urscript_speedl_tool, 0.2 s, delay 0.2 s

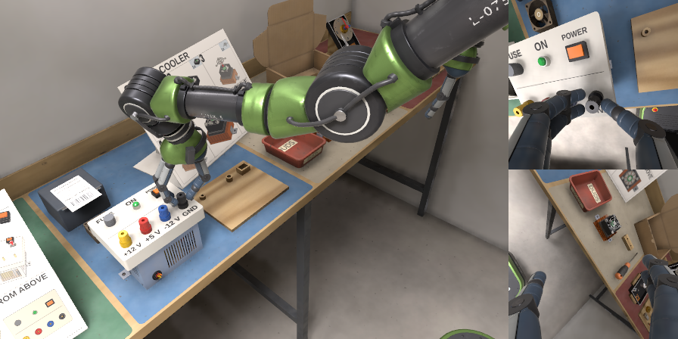R 364 486 888, -44 81 39, -21 -51 83, 126, tips 0 -75 146, 12 74 147, -12 74 147. L -188 557 620, -21 97 -11, 87 23 43, 21, tips 0 19 146, 12 -19 147, -12 -18 146. Base. Camera 703, -4 63 78, 100 7 0

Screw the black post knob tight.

speedl(in_tool([0.000, 0.000, 0.000, 0.00, 0.00, 0.00]), a=5) # right
rq_move(0) # right
set_thumb([0.000, 0.000, 0.000]) # right
set_index([0.000, 0.000, 0.000]) # right
set_middle([0.000, 0.000, 0.000]) # right
speedl(in_tool([0.006, -0.003, -0.001, 0.00, -0.47, -1.97]), a=5) # left
rq_move(214) # left
set_thumb([0.000, 0.000, 0.000]) # left
set_index([0.000, 0.000, 0.000]) # left
set_middle([0.000, 0.000, 0.000]) # left
set_base([0.000, 0.000, 0.00])
